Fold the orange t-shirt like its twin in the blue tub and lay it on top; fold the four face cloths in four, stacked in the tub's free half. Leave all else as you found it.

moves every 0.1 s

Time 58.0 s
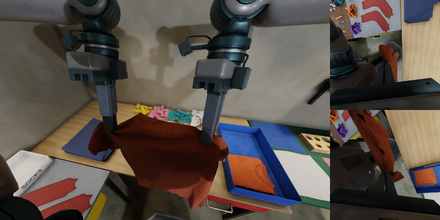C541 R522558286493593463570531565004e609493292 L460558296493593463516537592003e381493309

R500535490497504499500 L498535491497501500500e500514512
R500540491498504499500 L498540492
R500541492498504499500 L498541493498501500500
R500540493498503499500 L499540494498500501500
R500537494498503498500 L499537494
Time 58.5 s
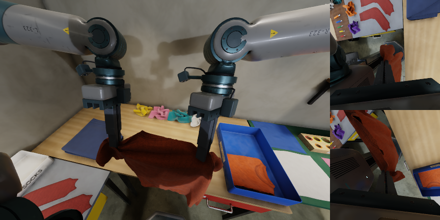C541 R522573283492591460573532560004e610500297 L460573294493591460516540590003e381499314

R501530495498503498500 L499529495498500500500
R500522495e498509507 L499522496e502510508
R501513496499502499500e499505503 L499513497
hold
hold
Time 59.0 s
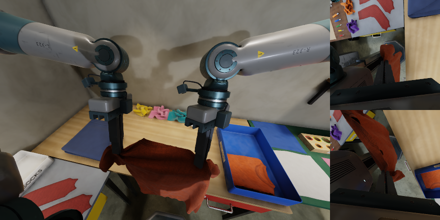C541 R522580282493591459575532557004e609503299 L460580293493591459516542590003e381503317

L500501499500501501500
hold
hold
hold
hold
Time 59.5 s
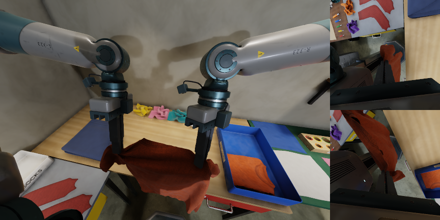C541 R522580282492591459575532557004e609503299 L460580293493591459516542590003e382503317

hold
hold
hold
hold
hold
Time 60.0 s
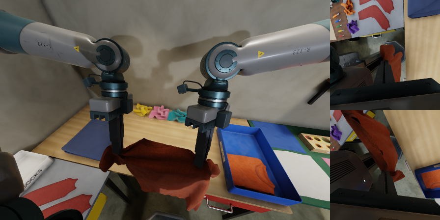C541 R522580282492591459575532557004e609503299 L460580293493591459516542590003e382503317

hold
L499501498
R501504499 L499504499
R501508501 L500508501
R501516503 L500515504
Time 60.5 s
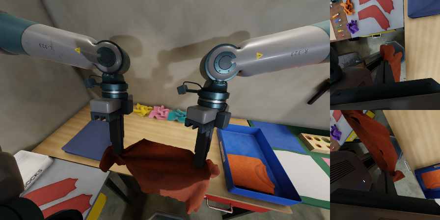C541 R522581283492591459575532557004e609503299 L460581293493591459516542589003e382503318

R502523506 L501523507
R503530509 L501530510
R503535511 L502536512e506519516
R504539513 L502539514e507522517
R504542515 L502541515e508522517
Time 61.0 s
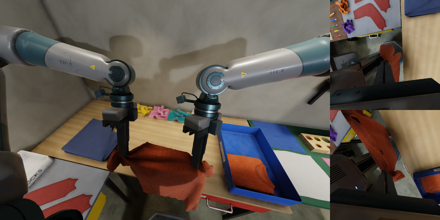C541 R522593287493591458575533557004e609511304 L461593298493591458515542589003e384510322

R504542516 L503542516e509523517
R504541517 L503541517e509524517
R505537517 L503537518e509522515
R505533518 L503533518e508521514
R505528518 L502527519501500500500e507517511
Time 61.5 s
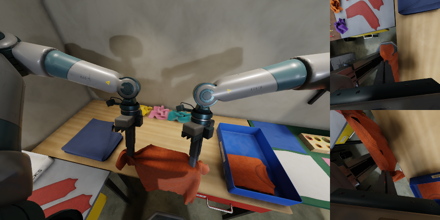C541 R524608294492591458575533557004e609521308 L462608305493591458515542589003e387518328

R504523520502500500500 L503523520502500500500e508515510
R505520521 L503520522e506511508
R505518523502500499500 L504518524502501500500
R506517525502500499500 L504517526502501500500
R506516527502500499500 L504516528502501500500
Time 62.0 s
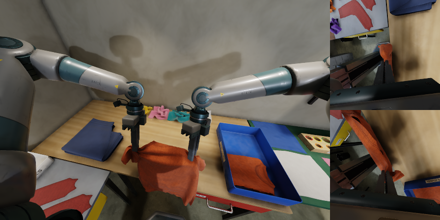C541 R525615304493591460575531558004e608526310 L464615315493591460515541590003e390523331

R506515529502500499500 L504515529503501500500
R506514530502500499500 L505514530
R506513531503500499500e495508505 L505513531503501500500
R507513532e494507505 L505513533
R507513533 L505513534502500500500
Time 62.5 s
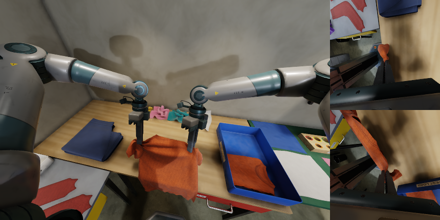C541 R528620317493592462576530558004e607530312 L466620327493592462516538591003e393526334

R507513533502500499500 L505513534502500500500e514509509
R507513534502500499500 L505513535503500500500e515508509
R507513534503500499500 L505513534503501500500e515508509
R507514533 L505514534503501500500e515510509
R507514533503500499500 L505514534
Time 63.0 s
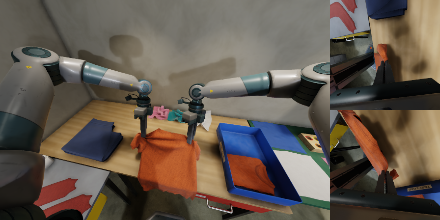C541 R530626330493593464576528559004e605534314 L468625341494593465516536592003e398530337

R506515532 L505515534503501500500
R506515532503499499500 L505516533
R506517532503498500500 L505517532503501500500
R507518532503497500500 L505517532503500500500
R507519532504496500500 L505519532504500500500
